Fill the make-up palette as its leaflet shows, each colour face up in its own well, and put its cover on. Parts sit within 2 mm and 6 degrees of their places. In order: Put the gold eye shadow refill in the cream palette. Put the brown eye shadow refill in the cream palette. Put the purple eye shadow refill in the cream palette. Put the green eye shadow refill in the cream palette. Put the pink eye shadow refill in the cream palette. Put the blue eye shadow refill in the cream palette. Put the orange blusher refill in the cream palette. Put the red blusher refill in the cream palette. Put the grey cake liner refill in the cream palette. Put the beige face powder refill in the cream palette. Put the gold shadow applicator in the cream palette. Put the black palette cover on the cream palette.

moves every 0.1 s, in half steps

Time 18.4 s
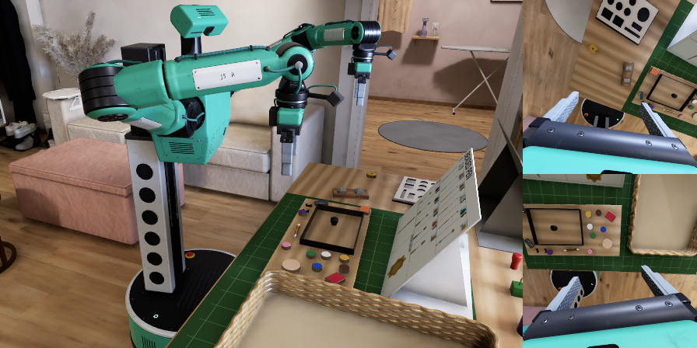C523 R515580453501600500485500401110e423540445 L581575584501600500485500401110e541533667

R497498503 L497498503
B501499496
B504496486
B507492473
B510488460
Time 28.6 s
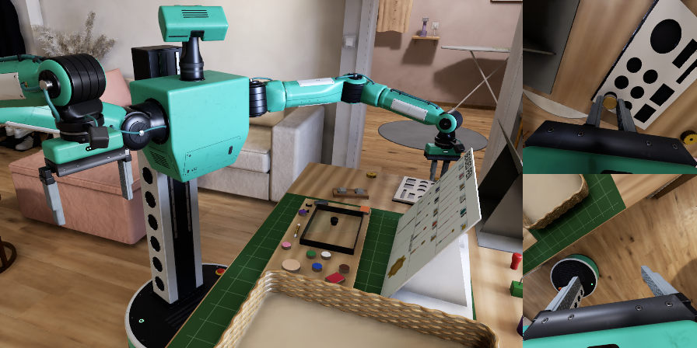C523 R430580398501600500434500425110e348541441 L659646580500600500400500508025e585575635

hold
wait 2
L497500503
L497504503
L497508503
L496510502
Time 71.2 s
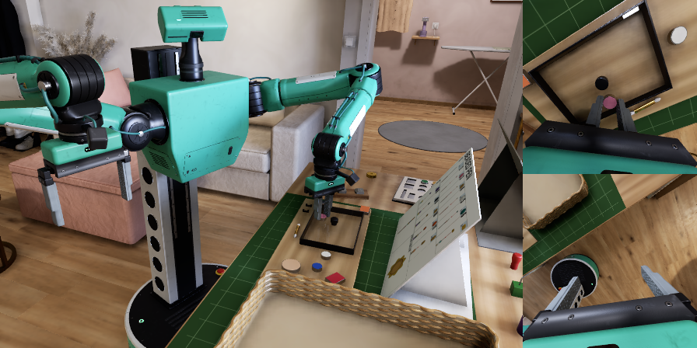C523 R430580398501600500434500425110e348541441 L547644507500600500415500447024e585559586

L576498580500506500500e512500597
L575498577500506500500
L578498574500506500500
L580500573500506500500
L581500572501506499500e494510585
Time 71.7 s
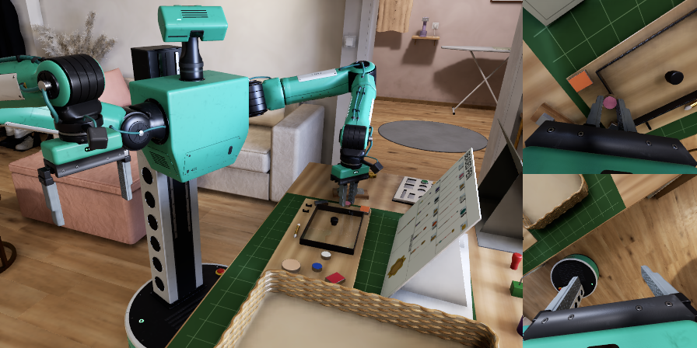C523 R430580398501600500434500425110e348541441 L569644528500600499412499452024e587561615

L582498570501506499500e489506575
L585498567500506500500e488512571
L586500566500506500500e487516563
L588498562501506499500e488514550
L591498559501506499500e488512544
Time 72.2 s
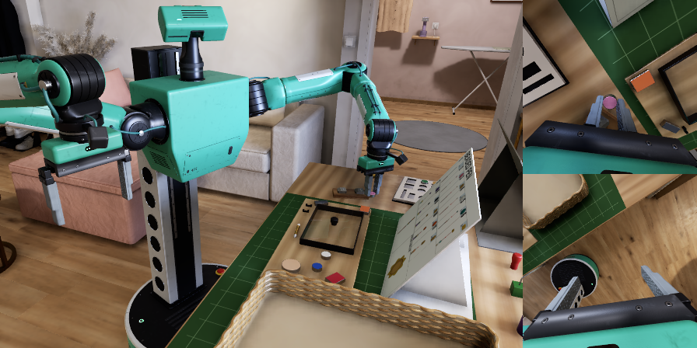C523 R430580398501600500434500425110e348541441 L594644546500600500409500458024e584564635

L592498557499506499500e488510538
L590498556499506499500
L590498556501506499500
L592500554501506499500
L592500554500506500500e499504504
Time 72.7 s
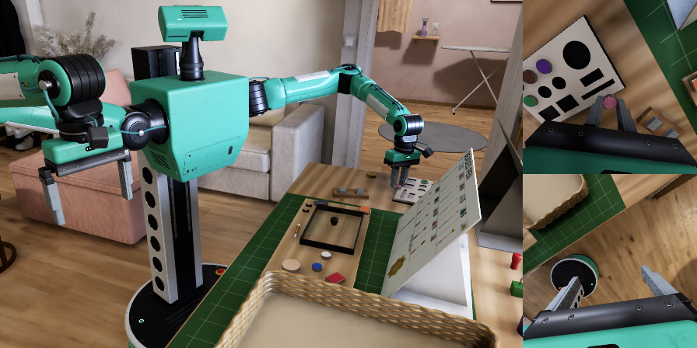C523 R430580398501600500434500425110e348541441 L620644561500600500407500463024e582568643

L592500554499506499500e501502499
L592500554500506497500e504506493
L585506553501506499500e505510489
L566514541e507510484
L544518526500504497500e508508483
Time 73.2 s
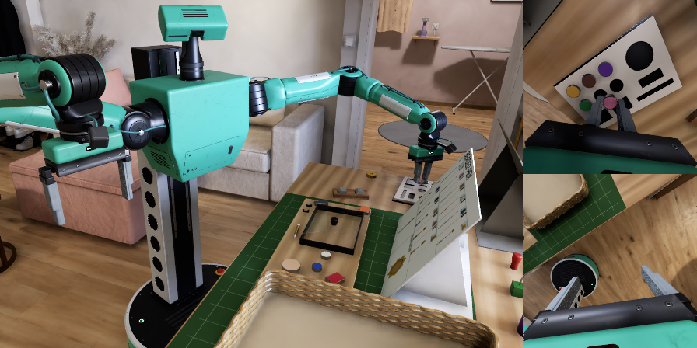C523 R430580398501600500434500425110e348541441 L643646575499600500405499468024e582570642

L522512512
hold
hold
hold
hold
hold
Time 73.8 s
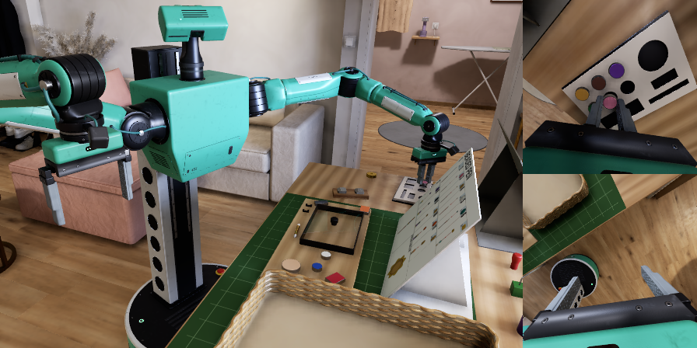C523 R430580398501600500434500425110e348541441 L646647577500600500405500469024e583570641

L499498499
L497498497
hold
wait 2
L499500501
L499502501
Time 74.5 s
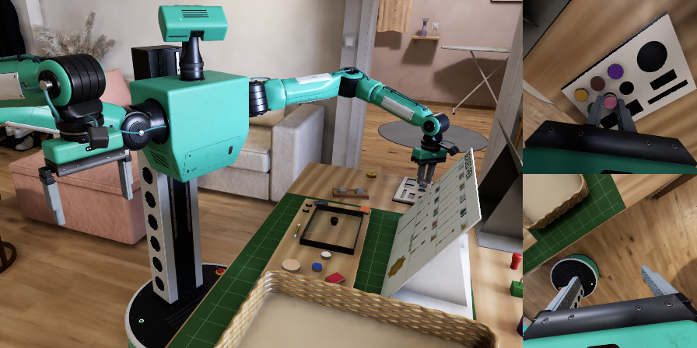C523 R430580398501600500434500425110e348541441 L646648576500600500405500469024e583570641

L499506501
L499508501
L499508501
L499508501
L497508500
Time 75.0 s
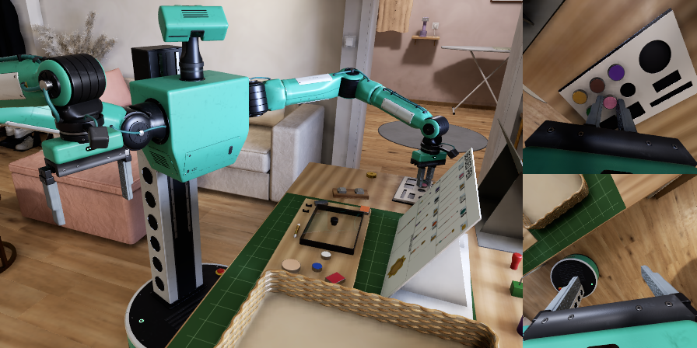C523 R430580398501600500434500425110e348541441 L646650576500600500405500469024e583571641

hold
hold
L499502501
hold
L499498501
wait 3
L499498501500500500510
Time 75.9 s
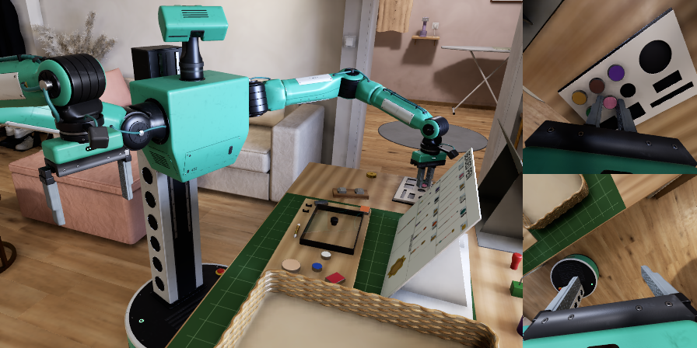C523 R430580398501600500434500425110e348540441 L646650576500600500405500469025e583571641

L499498501500500500506
hold
hold
L497494500
L494476497
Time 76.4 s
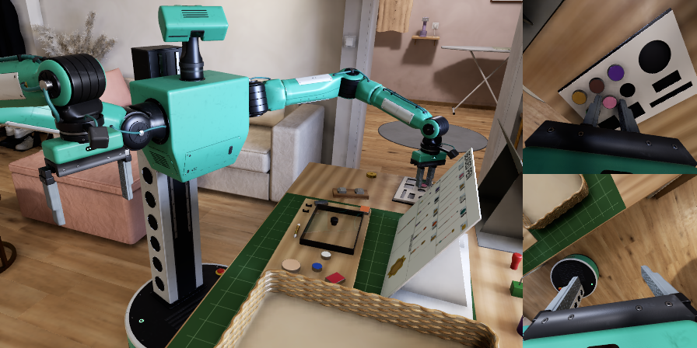C523 R430580398501600500434500425110e348541441 L646649576500600500405500469030e583571641

L481460488500500500512
L455460469
L432468452
L421480444e501484493
L415490441e503484489
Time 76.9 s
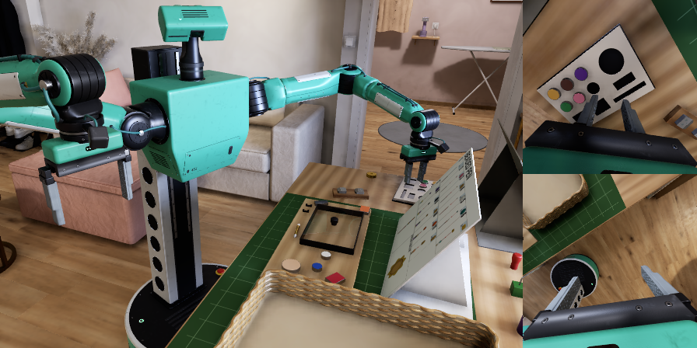C523 R430580398501600500434500425110e348540441 L630642565501600500405501469042e582568642

L414496440499498501500e505490483
L418498438
L421498435501498501500
L421498433
L425500431e514486447
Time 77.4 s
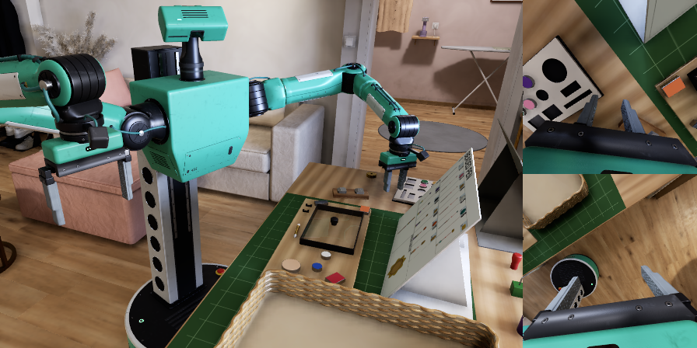C523 R430580398501600500434500425110e348541441 L608641546500600501405500468042e584565635

L428500428e514484442
L430498425499498501500e514486430
L432498424e512492429
L436498422e509490423
L437498421
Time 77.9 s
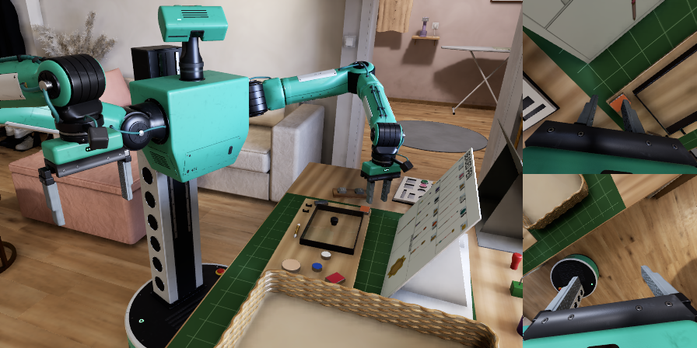C523 R430580398501600500434500425110e348541441 L589641525500600500406500467042e587561616

L439498419
L439498419499498499500
L439498419e495492410
L440498418e489490404
L440498418e486498407
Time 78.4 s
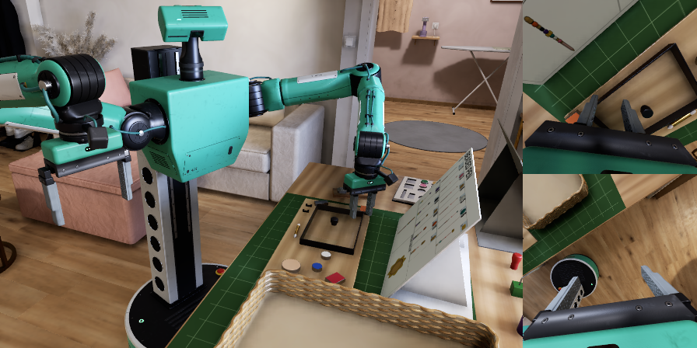C523 R430580398501600500434500425110e348541441 L571641501500600500406500466042e586559591

L441498419499498501500e482504408
L440498421e478504410
L440500421e474506412
L439498419e468508409
L439498419500498500500e462508409
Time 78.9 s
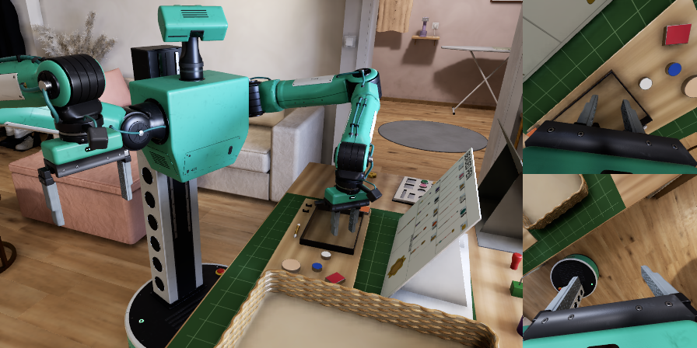C523 R430580398501600500434500425110e348540441 L554641478500600500406500465042e579560567

L439498419e458510413
L441500419e453512413
L443500421
L446504426
L458510446499498499500
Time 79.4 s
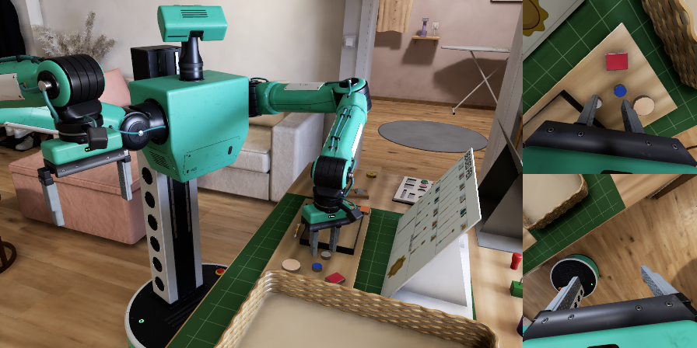C523 R430580398501600500434500425110e348540441 L538642456500600501407500464042e566564544

L472510465
L487506485497500500500
hold
hold
hold
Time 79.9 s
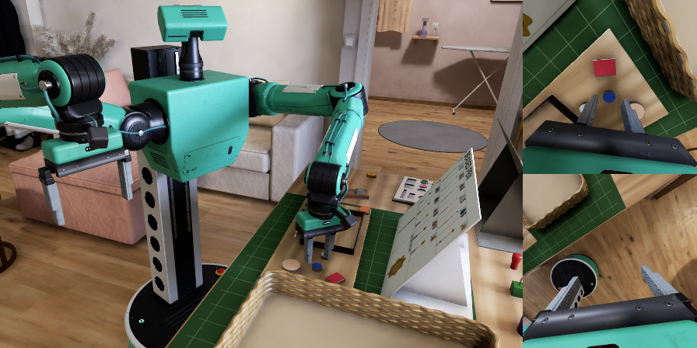C523 R430580398501600500434500425110e348540441 L536644453500600500407500464042e562566539

hold
hold
L500496506
L502496507
hold
